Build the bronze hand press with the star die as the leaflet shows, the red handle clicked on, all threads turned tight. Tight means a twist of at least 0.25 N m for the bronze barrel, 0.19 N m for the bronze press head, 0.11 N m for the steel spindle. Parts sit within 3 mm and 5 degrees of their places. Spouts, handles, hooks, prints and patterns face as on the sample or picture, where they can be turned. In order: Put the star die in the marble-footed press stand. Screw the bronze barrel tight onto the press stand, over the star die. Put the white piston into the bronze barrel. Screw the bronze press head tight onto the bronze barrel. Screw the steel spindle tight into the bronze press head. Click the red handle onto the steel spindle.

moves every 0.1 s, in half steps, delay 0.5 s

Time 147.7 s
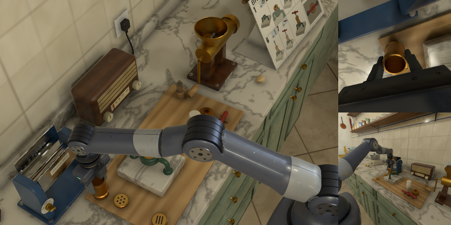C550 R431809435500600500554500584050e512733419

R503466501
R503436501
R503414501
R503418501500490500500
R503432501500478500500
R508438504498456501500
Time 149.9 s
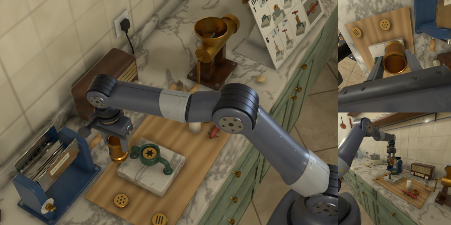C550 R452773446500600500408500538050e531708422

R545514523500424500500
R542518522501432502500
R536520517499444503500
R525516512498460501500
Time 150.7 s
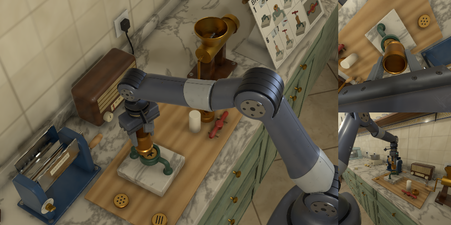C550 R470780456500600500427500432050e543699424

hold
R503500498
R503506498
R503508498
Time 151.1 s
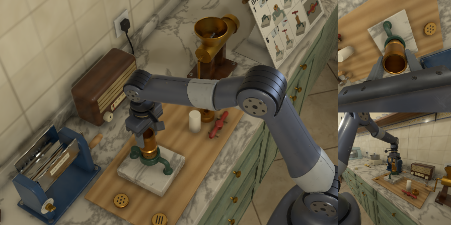C550 R472782457500600500438500421050e545698425

R503504498
R502502499
hold
hold
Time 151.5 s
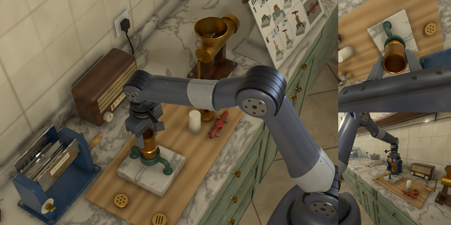C550 R472783457500600500438500421050e545698425

R501494502
hold
hold
R501496502
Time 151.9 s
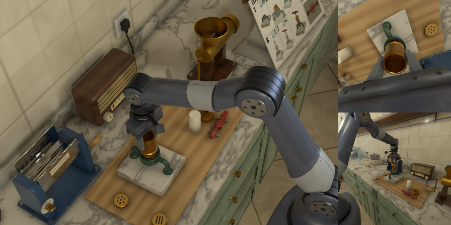C550 R472785457500600500438500421050e544699425

R501498502
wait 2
R501498502500524500500
R501498502500554500500
R501498502502580499500
R501498502502598499500
R502498503502608499500
R502498503502610499500
R504498502502608496500
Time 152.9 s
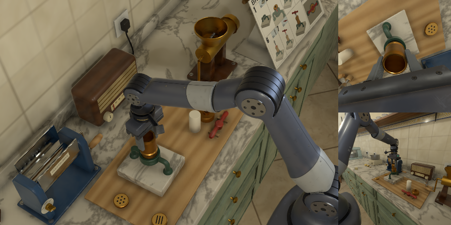C550 R472785456500600500433500426050e544699425

R504498502502608496500
R504498502502610496500
R507498503501610494500
R507498503499608496500
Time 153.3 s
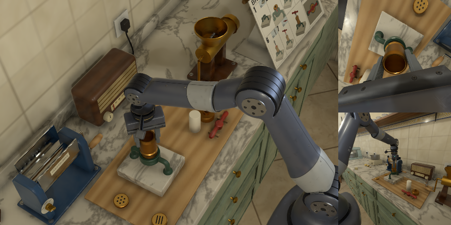C550 R472785456499600499400499496050e544699425

R506496501499608496500
R507496500499608496500
R507496500498608497500
R507496500498608497500
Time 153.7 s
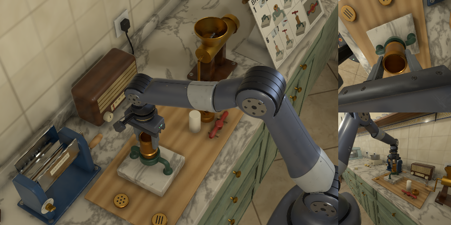C550 R472785456498600500423499563050e544698425

R507496500498610497500
R506496498498610497500
R506496498499610498500
R506496498499608498500
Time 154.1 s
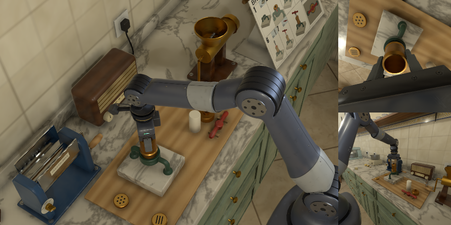C550 R472785457499600501493499600050e544698425

R506496498499606498500
R505496497499608498500
R505496497499608498500
R503496498499608498500
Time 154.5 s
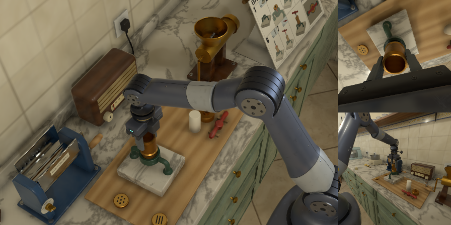C550 R472785457499600501568500573050e544699425

R503496498498608497500
R503496498498608497500
R503496498498610497500
R503496498498608497500
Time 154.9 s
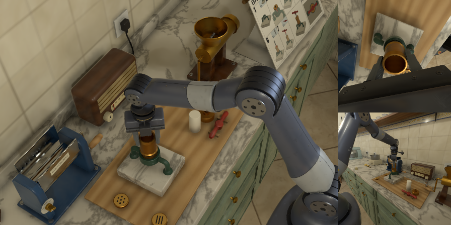C550 R472786457499600501600501499050e544698425

R502496499498606497500
R502496499498586497500
R502496499499566498500
R502496499499536498500
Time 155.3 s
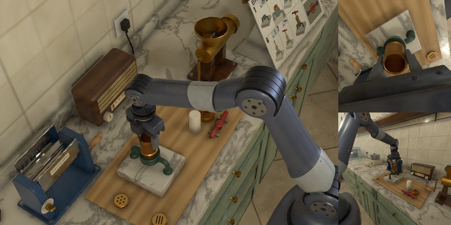C550 R472786457499600501568501426050e544698425

hold
R502496499499502498500
hold
hold
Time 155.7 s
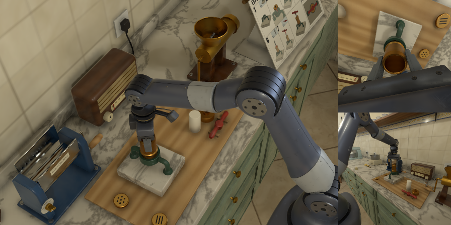C550 R472786457499600501493501400050e544698425

R500498500497498499510
hold
R503500501499500498500
hold
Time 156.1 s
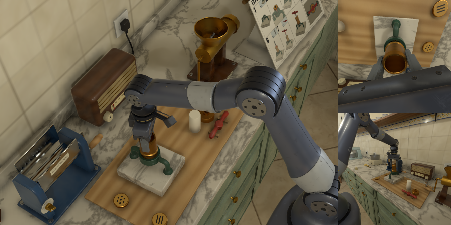C550 R472786457499600501483501402050e544698425

R504500499500496500500
R504498499500474500500
R503498501500448500500
R502498499498422501500
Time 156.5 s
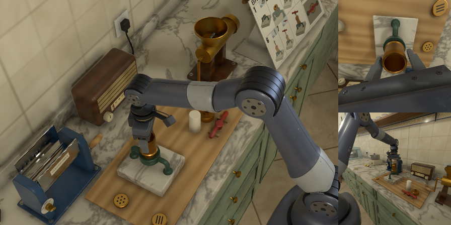C550 R472786457499600500483500401060e544699425

R502500499498402501500
R503498501498394501500
R503498501498392501500
R503498501498392501500
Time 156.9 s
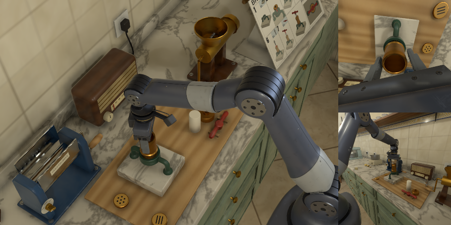C550 R472786457500600500491500400060e544699425

R503498501500392500500
R503498501499392503500
R502498499498392501500
R503498501498394501500
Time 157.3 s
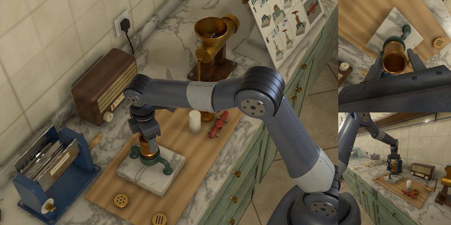C550 R472786457500600500556500417060e544699425

R503500501498390501500
R503498501499390503500
R503498501499390503500
R503498501500392500500
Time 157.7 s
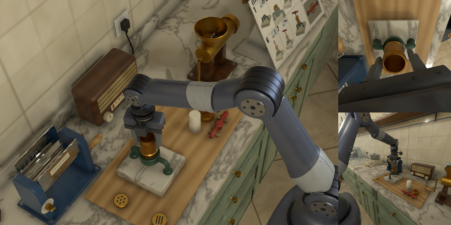C550 R472786457500600500599500486060e544699425

R503500501500392500500
R502500499498392501500
R502498499498392501500
R503498501498392501500
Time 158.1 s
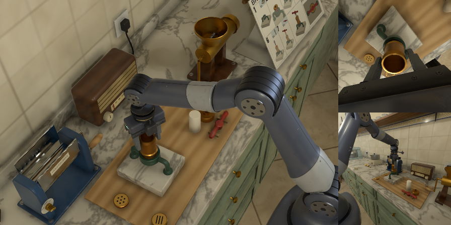C550 R472786457500600500578500563060e544699425

R503498501498390501500
R503498501499392503500
R503498501499392503500
R503498501500392500500
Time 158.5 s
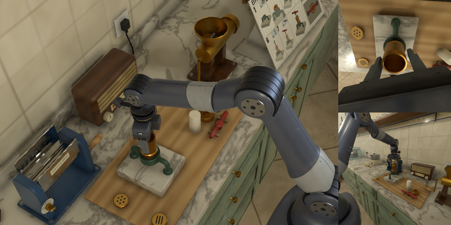C550 R472786457500600500508500600060e544699425

R502498499500392500500
R502498499499392503500
R503498501499392503500
R503500501498392501500
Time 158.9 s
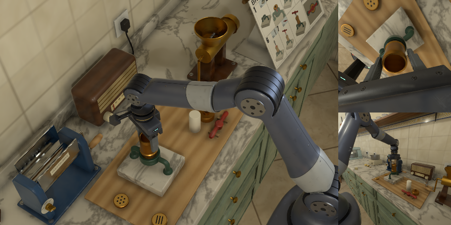C550 R472786457500600500432500573060e544699425

R502500499498396501500
R503498501498414501500
R503498501500434500500
R503498501500464500500
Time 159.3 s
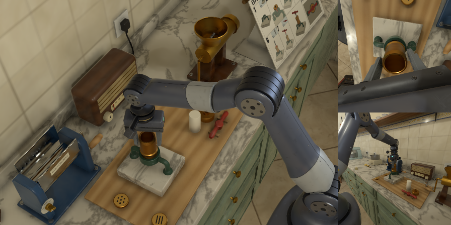C550 R472786457500600500400500500060e544699425

hold
hold
R503498501501500502460
R502498499501500502460
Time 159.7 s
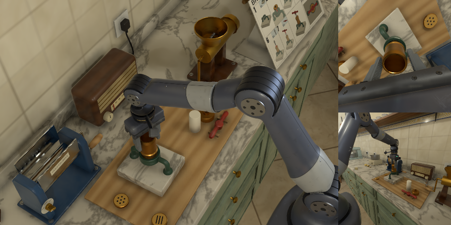C550 R472786457500600500427500431060e544699425

R502498499500500500460
R503500501500500500490
R503500501500504500490
R503500501500526500490
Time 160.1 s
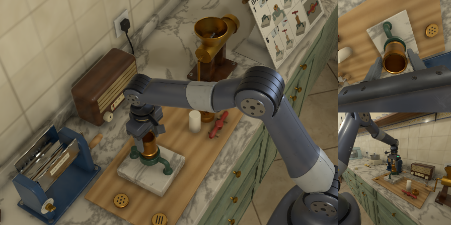C550 R472786457500600500439500421060e544699425

R503500501500552500500
R503500501500578500500
R503500501501598497500
R503500501501606497500
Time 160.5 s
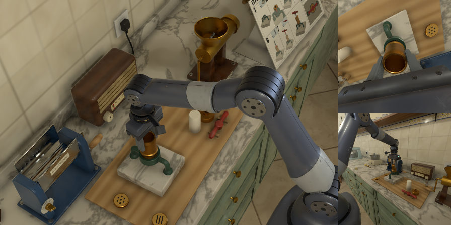C550 R472786457500600500439500420050e544699425

R503500501501608497500
R503500501501608497500
R504500502501608497500
R506500501501608497500
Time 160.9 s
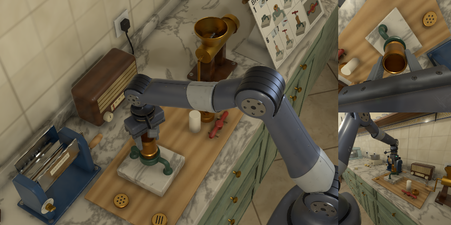C550 R472786457500600500415500448050e544699425

R506500501499606496500
R506500501499610496500
R506500501499608496500
R504500499499608496500
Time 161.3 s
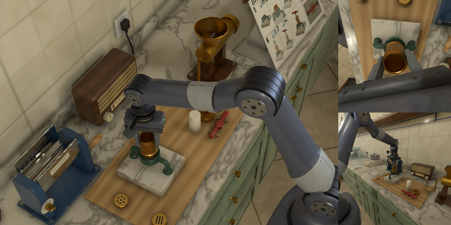C550 R472786457499600500403499525050e544699425

R504500499498610497500
R504500499498608497500
R504500499498608497500
R504500499499608498500
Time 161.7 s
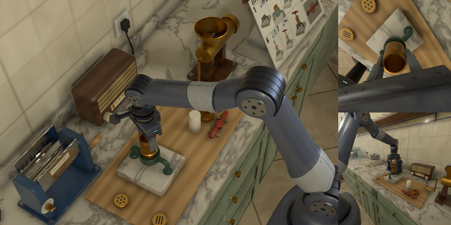C550 R472786457498600501453499588050e544698425

R504500499499608498500
R504500499499608498500
R504500499499610498500
R504500499499608498500
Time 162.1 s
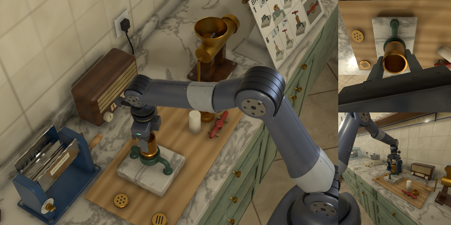C550 R472786457499600501533499594050e544699425

R504500499501606497500
R503500498501608497500
R503500498501608497500
R503500498499608496500
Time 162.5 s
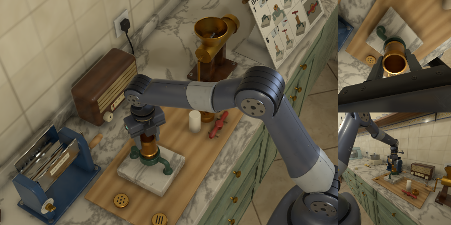C550 R472786457499600500595501530050e544699425

R503500498499608496500
R504500499499610496500
R503500498498604497500
R503500498498586497500
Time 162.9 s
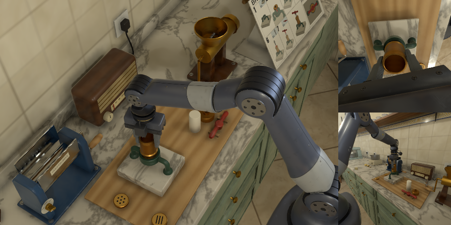C550 R472786457499600500592501460050e544699425

R502500499498564497500
R503500501499536498500
hold
hold
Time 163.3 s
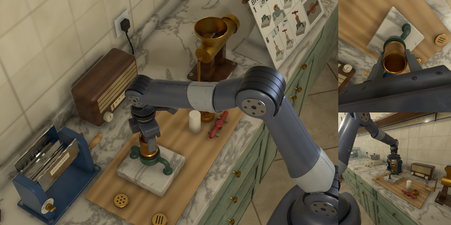C550 R472786457499600501533501406050e544699425

hold
hold
R502500499497500499510
hold
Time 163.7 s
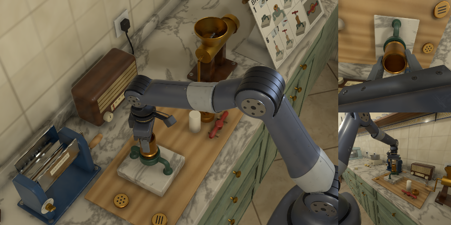C550 R472786457500600501485501401050e544699425

hold
hold
R503498501500486500500
R503498501500462500500
R503498501500436500500
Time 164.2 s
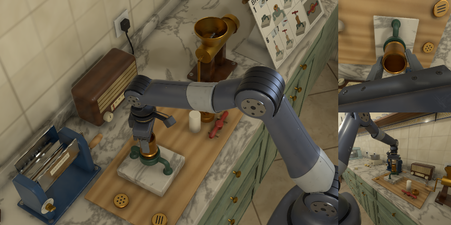C550 R472787457500600500484500401060e544699425

R503498501498412501500
R503498501498398501500
R503498501498392501500
R502498499499394503500
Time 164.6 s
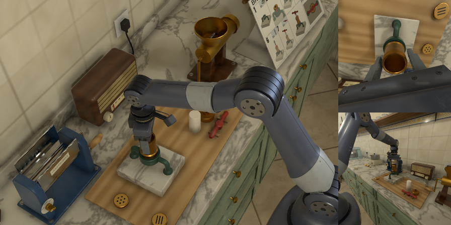C550 R472787457500600500492500400060e544699425

R502498499499394503500
R503498501498404501500
R503498501500424500500
R503500501500448500500
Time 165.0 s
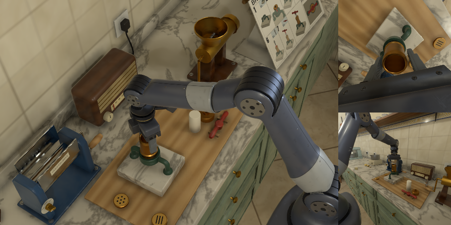C550 R472787457500600500557500418060e543699425

hold
R503498501500496500500
hold
R502498499500500500460
